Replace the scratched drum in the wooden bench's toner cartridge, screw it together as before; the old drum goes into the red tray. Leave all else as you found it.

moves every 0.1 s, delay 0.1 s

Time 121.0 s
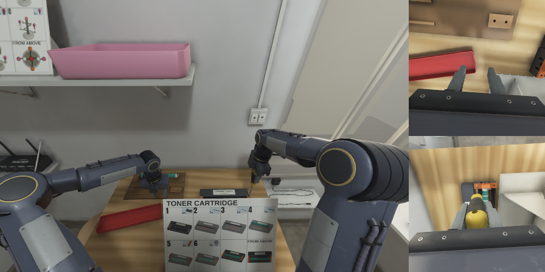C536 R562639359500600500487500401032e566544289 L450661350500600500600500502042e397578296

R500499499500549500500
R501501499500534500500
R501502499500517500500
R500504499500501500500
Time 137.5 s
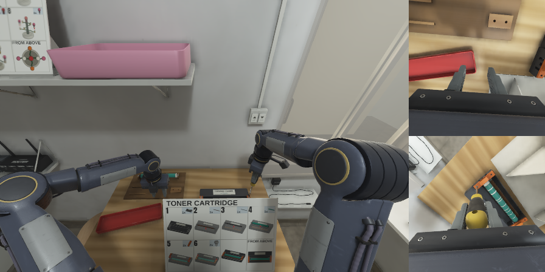C536 R562640359500600500452500412032e567545290 L450661350500600500600500502042e397577296

R501501498500443500500
R501501499499442500500
R501501499499441500500
R501501498500443500500
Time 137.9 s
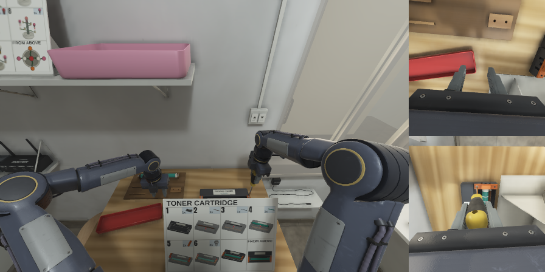C536 R561640359500600500531500405032e572546290 L450661350500600500600500502042e397578296

R501501498500441500500
R501501498500441500500
R501501498500443500500
R501501498500442500500
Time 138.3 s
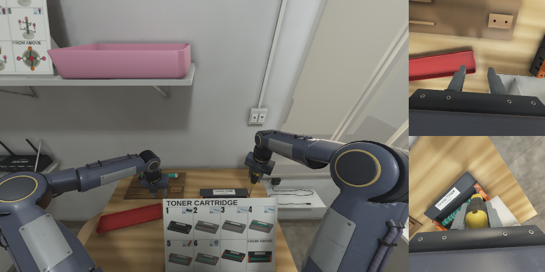C536 R562640359500600500593500462032e577547289 L450661350500600500600500502042e397578296

R501501499500442500500
R501501499500442500500
R500501499500441500500
R500501499500442500500
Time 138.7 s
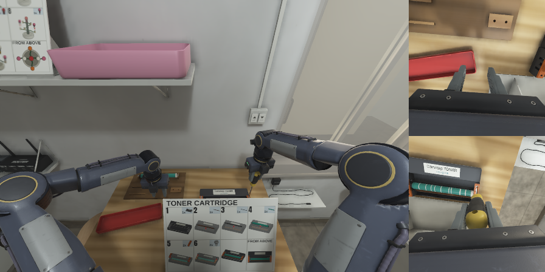C536 R562640359500600500590500544032e581548290 L450661350500600500600500502042e397578296

R501501499500441500500
R501501498500441500500
R501501498500442500500
R501501499500443500500
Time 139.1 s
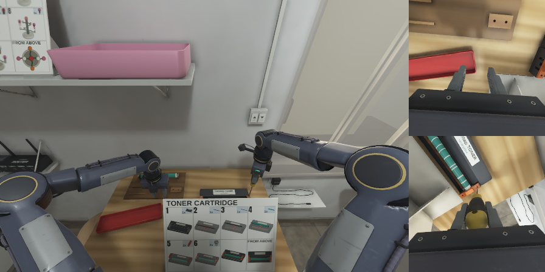C536 R562640359500600500525500597032e585550290 L450661350500600500600500502042e397577296

R501501499500441500500
R501501499500441500500e514508504
R500501499500442500500
R501500499500446500500
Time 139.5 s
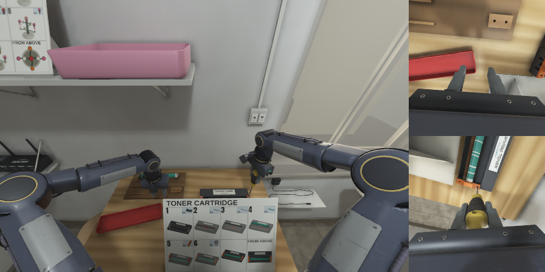C536 R562640359500600500443500582032e590553291 L450661350500600500600500502042e397578296

R501496499500468500500
R500493498500496500500
R500493498500525500500
R500497499500546500500
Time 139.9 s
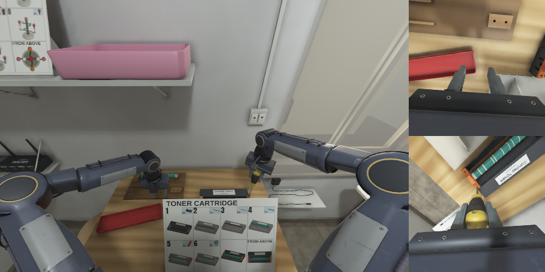C536 R562639358500600500421500561032e590553290 L450661349500600500600500502042e397578296

R500498499500556500500
R500499499500558500500
R500499499500558500500
R500499499500558500500
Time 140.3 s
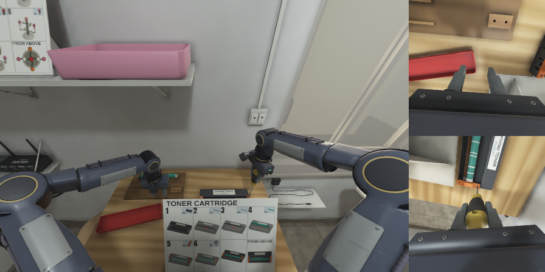C536 R562639359500600500490500599032e586551290 L450661350500600500600500502042e397578296

R499499499500558500500
R500499499500558500500
R500499499500557500500
R500499499500558500500
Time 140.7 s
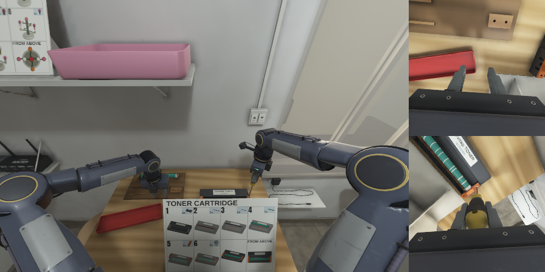C536 R562639359500600500569500572032e582548289 L450661349500600500600500502042e397578296

R500499499500557500500
R500499499500557500500
R500499499500558500500
R500499499500557500500
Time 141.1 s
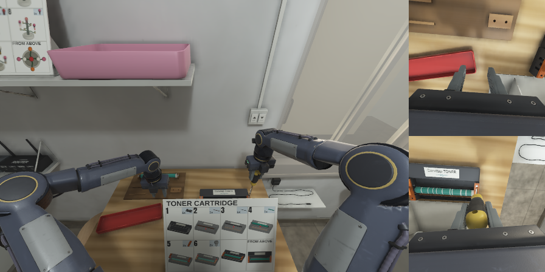C536 R562639359500600500600500496032e577547289 L450661350500600500600500502042e397578296

R499499499500557500500
R500499499500557500500
R500499499500557500500
R500499499500557500500e492499501
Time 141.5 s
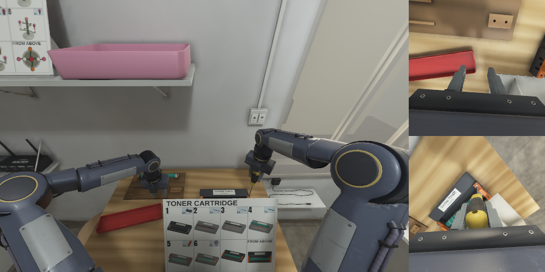C536 R562639359500600500562500421032e573545289 L450661349500600500600500502042e397578296

R500499499500557500500
R501500499500558500500
R501499500501558500500
R501499500500553499500
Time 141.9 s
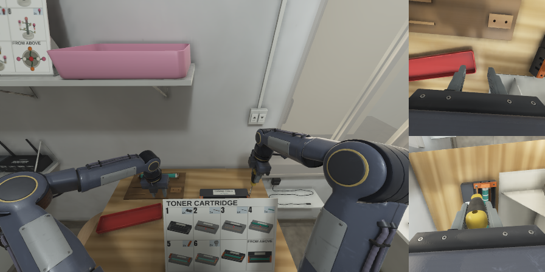C536 R562639359500600499482499402032e568544289 L450661349500600500600500502042e397578296

R500500499500538500500
R500502499500519500500
R501504498500501500500
R500506498500490500500
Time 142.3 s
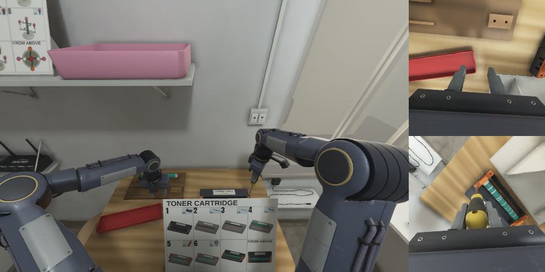C536 R562639359500600500439500420032e566544289 L450661350500600500600500502042e397578296

R500504499500490500500
hold
hold
R501501498500476500500
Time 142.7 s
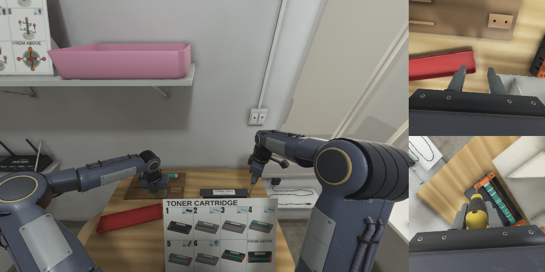C536 R562640359500600500448500415032e566545290 L450661350500600500600500502042e397578296

R501501498500453500500
R501501498500444500500
R501501498500442500500
R501501498500442500500
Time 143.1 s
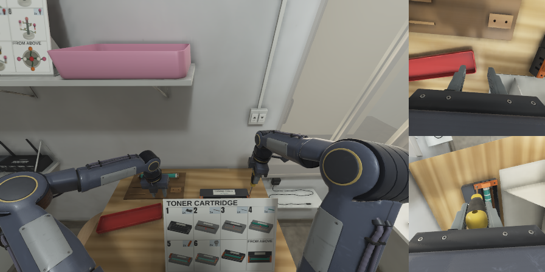C536 R562640359500600500511500401032e571545289 L450661350500600500600500502042e397578297

R501501499499441500500
R501501499499441500500
R501501498500441500500
R501501498500442500500
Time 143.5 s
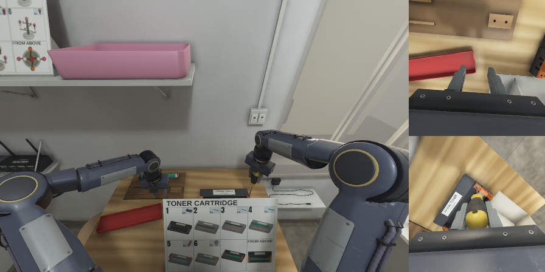C536 R562640359500600500582500443032e576547289 L450661350500600500600500502042e397578296

R500501499500442500500
R500501499500442499500
R500501499500441500500
R501501499500441500500
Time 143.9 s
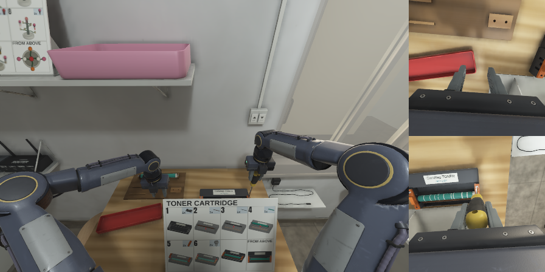C536 R561640359500600501597500524032e580548290 L450661350500600500600500502042e397578296

R501501499500441500500
R501501499500442500500
R501501499500442500500e513508503
R501501499500442500500
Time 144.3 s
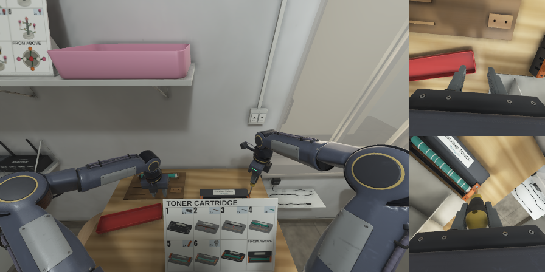C536 R562640359500600500545500589032e585550290 L450661350500600500600500502042e397578296

R501501499500442500500
R500501498500442500500
R500501498500441500500
R501501498500443500500
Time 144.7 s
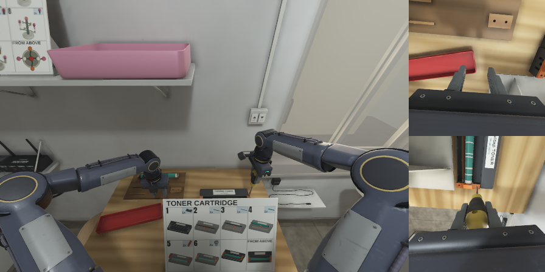C536 R562640359500600500461500592032e589553291 L450661350500600500600500502042e397578296

R501500499500447500500
R501496499500468500500
R501493499500496500500
R500493499500525500500
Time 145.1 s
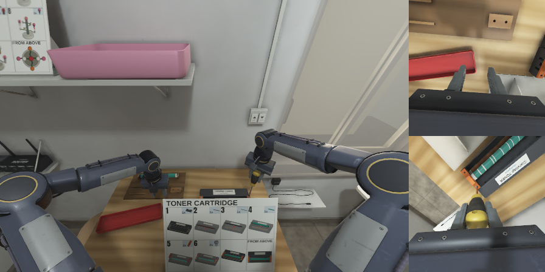C536 R562639359500600500418500557032e591554290 L450661349500600500600500502042e397578296

R499496499500546500500
R500498499500555500500
R500499499500557500500
R500499499500557500500
